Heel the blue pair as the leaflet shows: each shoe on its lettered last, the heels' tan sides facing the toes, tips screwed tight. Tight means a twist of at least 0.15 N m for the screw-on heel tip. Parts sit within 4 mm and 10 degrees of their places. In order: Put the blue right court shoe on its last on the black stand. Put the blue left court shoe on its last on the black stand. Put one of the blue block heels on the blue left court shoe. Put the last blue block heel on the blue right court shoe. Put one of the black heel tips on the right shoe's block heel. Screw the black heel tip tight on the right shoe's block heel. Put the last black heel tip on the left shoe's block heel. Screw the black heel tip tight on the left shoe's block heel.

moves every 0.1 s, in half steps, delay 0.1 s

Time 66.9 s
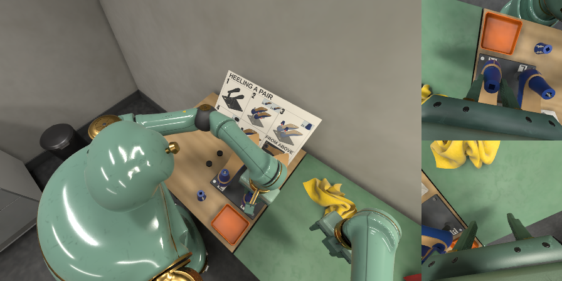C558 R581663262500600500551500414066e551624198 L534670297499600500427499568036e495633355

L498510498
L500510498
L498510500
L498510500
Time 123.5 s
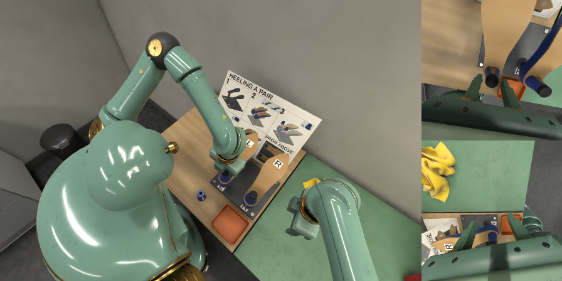C558 R558651274500600500450500414066e545594203 L512666318500600500574500432041e469577367

L500498498500500500460
hold
hold
hold
L500500500500508500500
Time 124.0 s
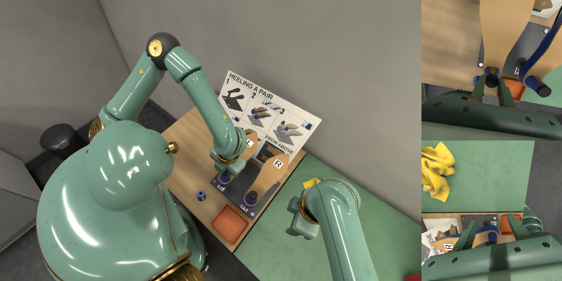C558 R558651274500600500450500414066e545594203 L512666318500600500574500432027e469577366

L498500500500546500500
L498500500500588500500
L500500500500608500500
L500498500500612500500
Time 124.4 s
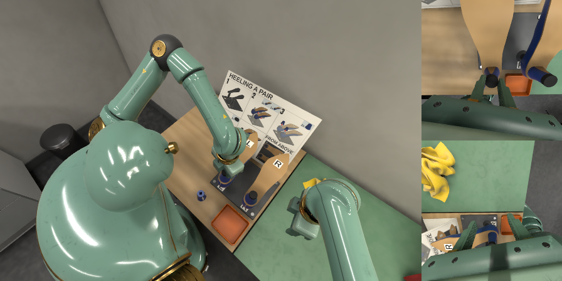C558 R558651274500600501450501414066e545594203 L512666318500600500548500412027e471581370

L500498500500612500500
L500500500500612500500
L500500500502612500500
L500500500502612500500
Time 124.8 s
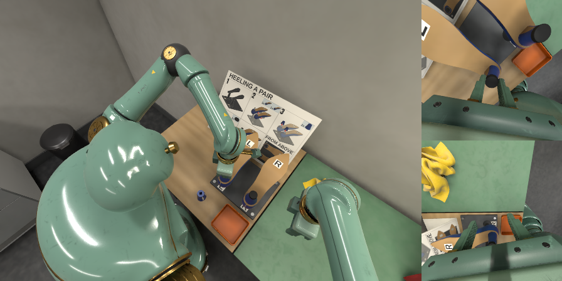C558 R558651274500600501450501414066e545594203 L512665318500600500467500405027e474593378

L500500500500612500500
L500500502500614500500
L500502502500614500500
L500502500502612500500e515558507
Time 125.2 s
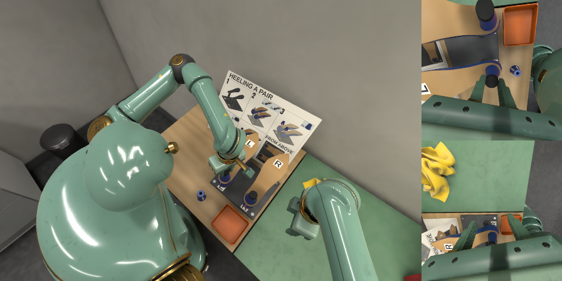C558 R558651274500600501450501414066e545594203 L512665318500600500408500461027e477604382

L500502500502612500500
L500502502502612500500
L500500502502612500500
L500500502502614500500e511556498
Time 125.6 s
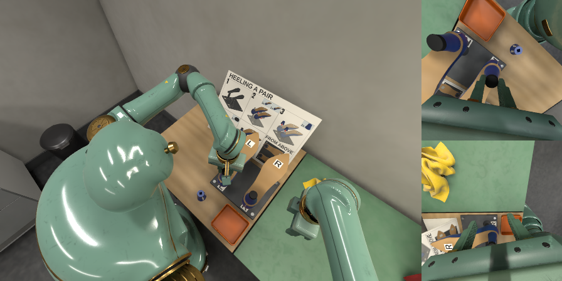C558 R558651274500600501450501414066e545593203 L512665318500600500405500532027e480615383

L502502500500614500500
L500502498500612500500
L500502500502612500500
L500502500502614498500
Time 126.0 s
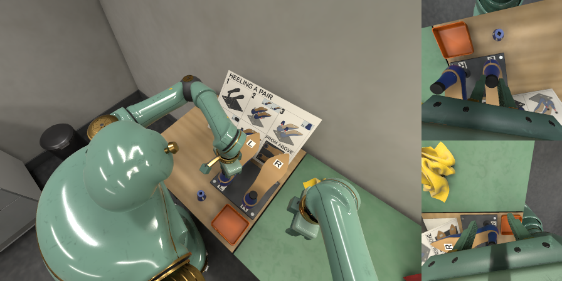C558 R558651274500600501450501414066e545593203 L511665318500600500459500591027e482626382

L500502500500612498500e500520498
L500502500502612500500e500502500
L500502500502614500500e500498500
L500502500502606500514e500498500
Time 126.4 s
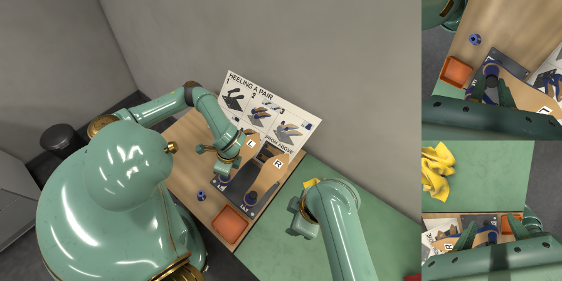C558 R558651274500600501450501414066e545593203 L511666318500600500549500587027e482631381

L500500498500568500500
L498500498
hold
L498498500500492498500
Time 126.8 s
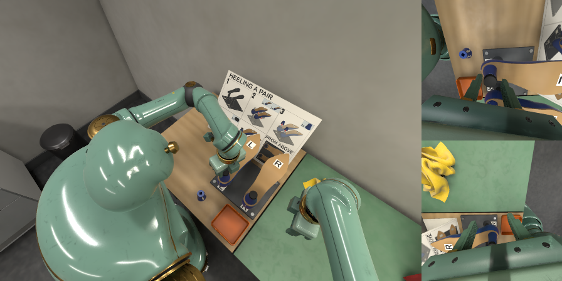C558 R558651274500600500450500414066e545593203 L512666318500600500586500552041e482631381

L498498500500454500500
L498498500500412500500
L498498500498390500500
L498498500498388500500
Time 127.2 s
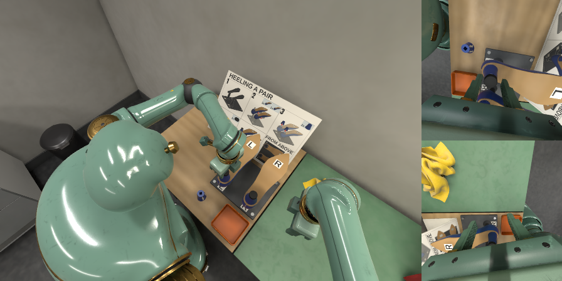C558 R558651274500600500450500414066e545593203 L512666318500600500572500570041e482626382

L498500500498388500500
L498500500498388500500
L498498500500388500500
L500498500500386500500
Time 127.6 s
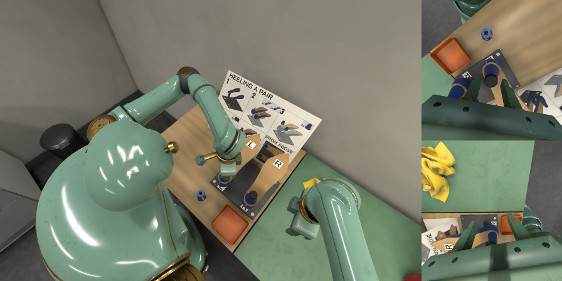C558 R558651274500600500450500414066e545593203 L511666318500600500497500600041e479615383

L500498498498386500500e489454496
L498498498498388500500
L498498500498388500500
L498498500500388500500
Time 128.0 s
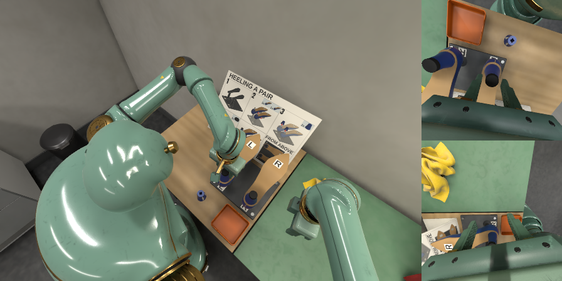C558 R558651274500600500450500414066e545593203 L512666318500600500418500557041e477604382

L498498500500388502500
L498498500498388500500
L498500500498388500500
L498500500498388500500
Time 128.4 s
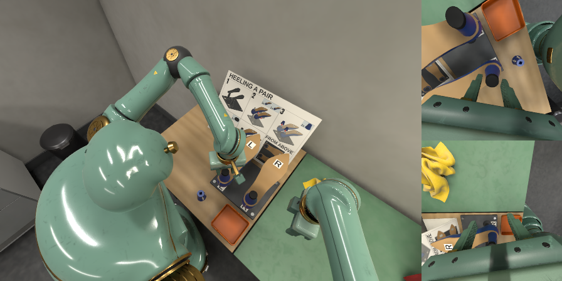C558 R558651274500600500450500414066e545593203 L512666318500600500403500477041e474593378

L500498500500388500500
L498498500500390500500
L498498500498388500500e481448457
L498498500498386500500e485462466
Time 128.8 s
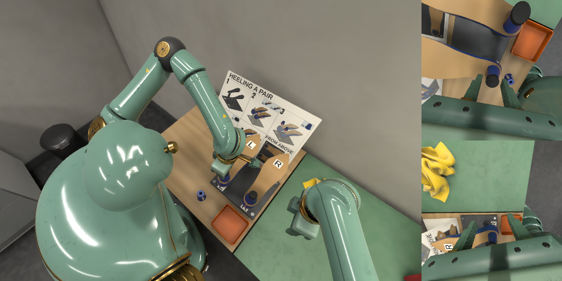C558 R558651274500600500450500414066e545593203 L512666318500600500442500419041e471582371

L500498500498388500500e493484484
L500498500498388500500e500500500
L498500500500388500500e503506505
L498500500500394500500e502502500
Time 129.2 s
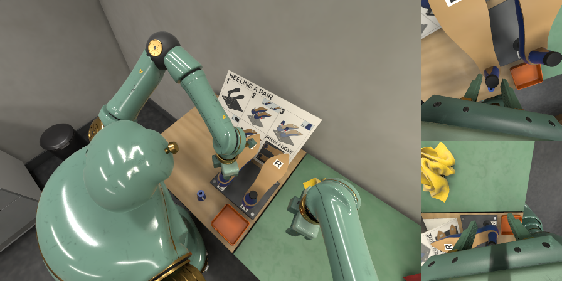C558 R558651274500600500450500414066e545593203 L512666318501600500521500402041e469577367

L498500498500432500500
hold
hold
L500498502
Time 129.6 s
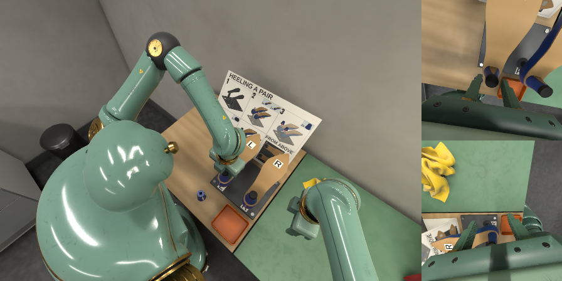C558 R558651274500600500450500414066e545593203 L511666318500600500574500432041e469577366

L500498502498500500460
hold
hold
hold
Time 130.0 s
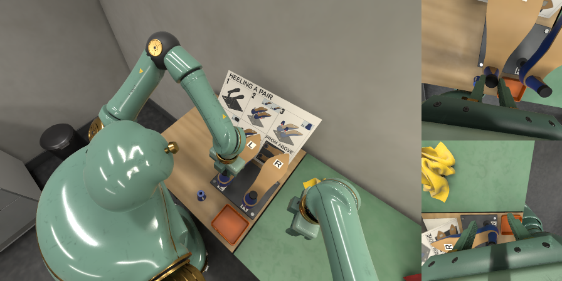C558 R558651274500600500450500414066e545593203 L512666318501600500574499432027e469577367

L498500500502508500500
L498500500502546500500
L500500500500588500500
L500500500500608500500
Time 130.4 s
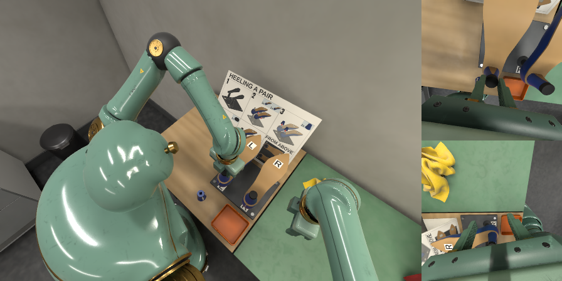C558 R558651274500600501450501414066e545593203 L511666318500600500564500423027e470579368

L500500500500612500500
L500500500500614500500
L500500500500612500500
L500500500500612500500
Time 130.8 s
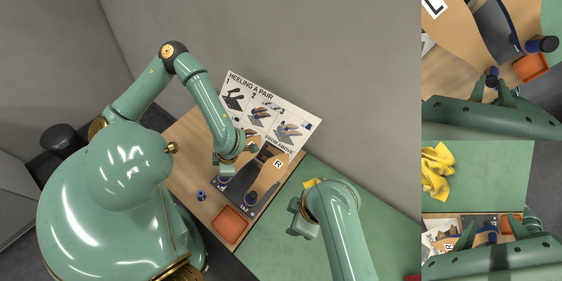C558 R558651274500600501450501414066e545593203 L511666318500600500487500401027e473590376

L500500502502612500500
L500500502502612498500
L502500500500612498500
L502500500502612498500
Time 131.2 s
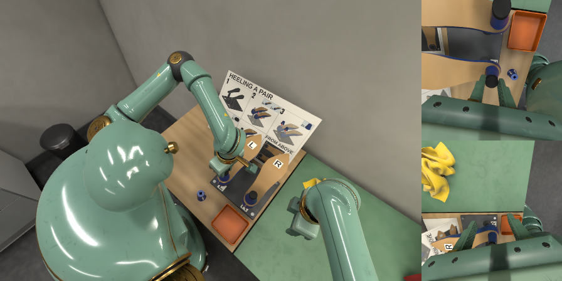C558 R558651274500600501450501414066e545593203 L511666318500600500418499443027e476601381

L500500500502612498500
L500502500502614498500
L500502500500612498500e511558506
L500502500500612498500
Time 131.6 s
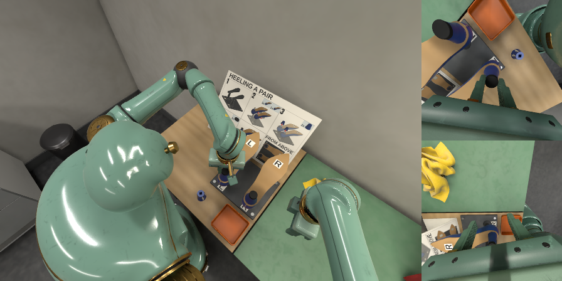C558 R558651274500600501450501414066e545593203 L511666318500600500402500522027e479611383

L500502500500612500500
L500502500500612500500e509556496
L500502500500614500500
L500502500502614498500
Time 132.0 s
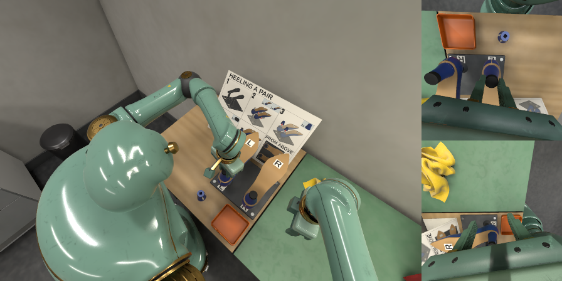C558 R558651274500600501450501414066e545593203 L511666318500600500450500586027e481623383

L502502500502612498500
L502502500502612500500e503526497
L500502500500610500500e500508498
L500502500500594500500
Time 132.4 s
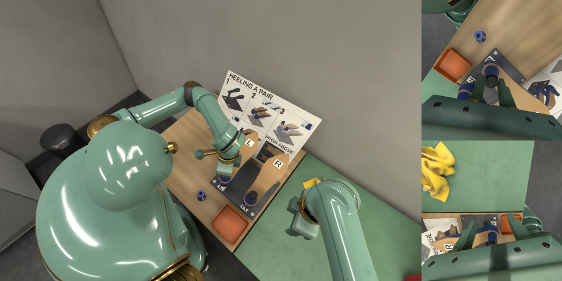C558 R558651274500600501450501414066e545593203 L511666318500600500530500595027e482631381

L500502498500578500500e503506497
L500502498500568500500e500500502
L500502500502562500500e500494502
L500502500502540500500
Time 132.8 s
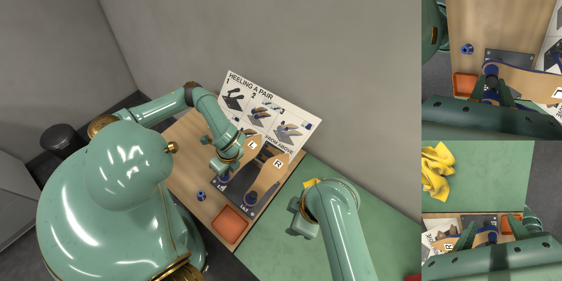C558 R558651274500600500450500414066e545593203 L511666318500600500579500561027e482631382

L500502500500518500500
hold
hold
L500500500500496498500
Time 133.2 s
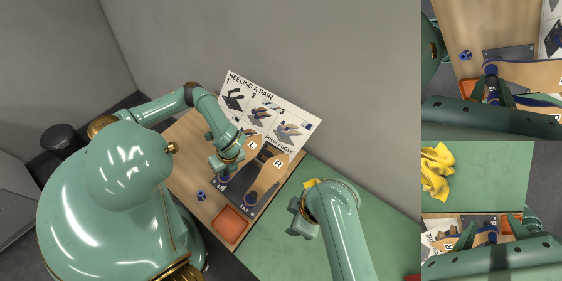C558 R558651274500600501450501414066e545593203 L511666318500600499589500546027e482631382

L498500498499492496500
L498500498499488496500
L498500498498488498500
L498498498498492498500
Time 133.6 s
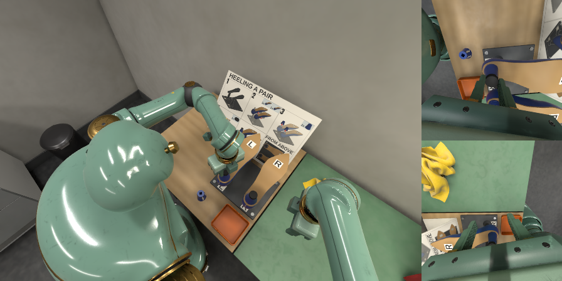C558 R558651274500600500450500414066e545593203 L511666318502600499587499550027e482631382

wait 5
L498498500
hold
hold
hold
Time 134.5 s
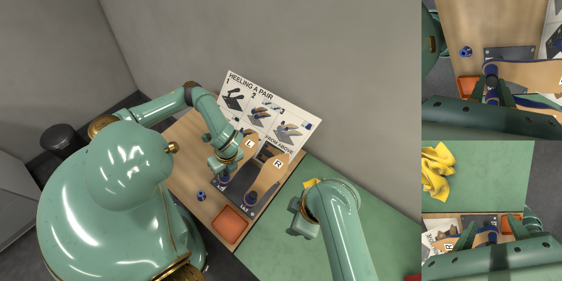C558 R558651274500600500450500414066e545593203 L511666318503600498585499553027e481632382

L498496500500500500522
hold
hold
hold
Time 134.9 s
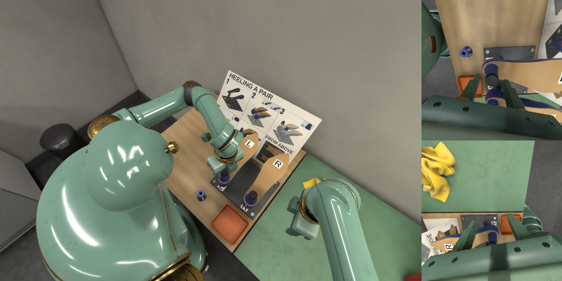C558 R558651274500600500450500414066e545593203 L511665318503600498585499553049e481631382

L498486502
L498462502
L491442514500500500510
L476436536
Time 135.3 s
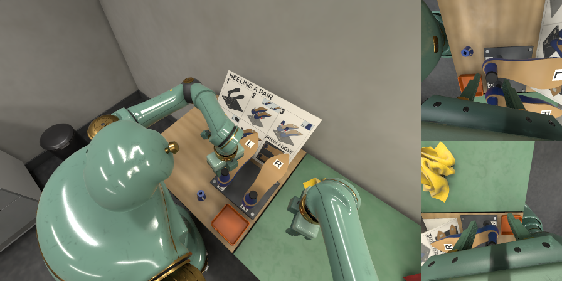C558 R558651274500600500450500414066e545593203 L511660318503600498585499553049e481628383

L463446558500500500516
L454460570
L457474567502500500507
L464482556
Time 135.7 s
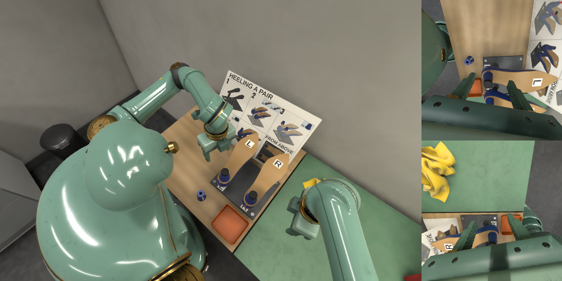C558 R558651274500600501450500414066e545593203 L503650330503600498585498553077e472618392

L476488536
L488494516
hold
hold
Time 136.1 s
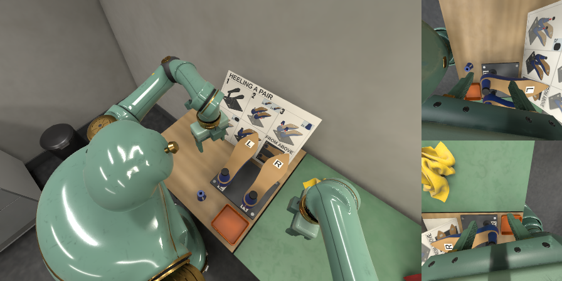C558 R558651274500600501450500414066e545593203 L499648337503600498585498553077e465616398

hold
hold
hold
L500500500
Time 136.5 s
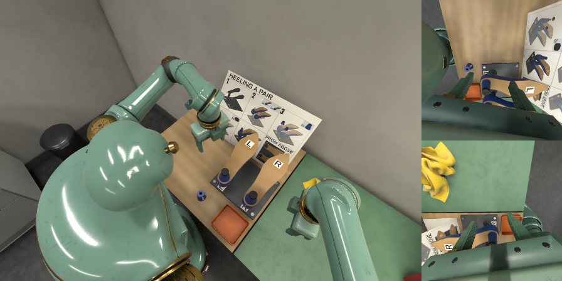C558 R558651274500600500450500414066e545593203 L499648337503600498585499553077e465616398

hold
hold
hold
hold
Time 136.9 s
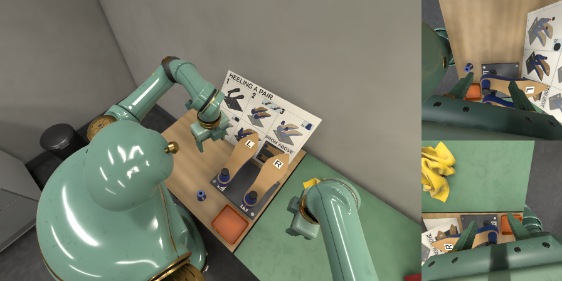C558 R558651274500600500450500414066e545593203 L499648337503600498585499553077e465616398

done
